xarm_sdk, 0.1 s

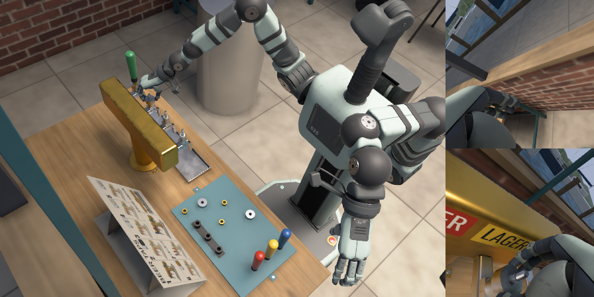R 475 -512 254, 7 -4 -100, 81 -59 8, 28, tips 12 18 104, 20 59 105, 5 58 105, -8 34 49. L 498 301 542, 1 0 -100, -66 -75 -1, 81, tips 13 10 103, 18 -89 104, 3 -89 105, -11 -90 102. Base. Camera 862 337 1237, -39 -43 -81, -80 60 7
right.set_servo_cartesian([475.3, -512.1, 253.8, 175.4, -0.3, 53.9])
right.set_gripper_position(296)
right.move_thumb(11.7, 17.9, 104.3)
right.move_index(20.3, 58.9, 105.2)
right.move_middle(5.2, 58.2, 104.9)
right.move_ring(-8.2, 33.8, 49.0)
left.set_servo_cartesian([497.9, 301.3, 542.4, -179.7, -0.3, -41.4])
left.set_gripper_position(850)
left.move_thumb(12.6, 10.3, 103.3)
left.move_index(17.7, -89.0, 104.3)
left.move_middle(3.4, -89.5, 105.3)
left.move_ring(-10.6, -90.1, 102.1)
base.move(0.0, 0.0, 0.0)

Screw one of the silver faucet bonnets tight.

right.set_servo_cartesian([475.3, -512.0, 253.9, 175.1, 0.1, 24.9])
right.set_gripper_position(139)
right.move_thumb(14.7, 31.9, 101.3)
right.move_index(19.0, 52.7, 103.4)
right.move_middle(5.2, 50.8, 103.0)
right.move_ring(-8.2, 34.8, 48.0)
left.set_servo_cartesian([498.3, 301.8, 542.1, -179.7, -0.4, -41.4])
base.move(0.0, -0.1, 0.0)
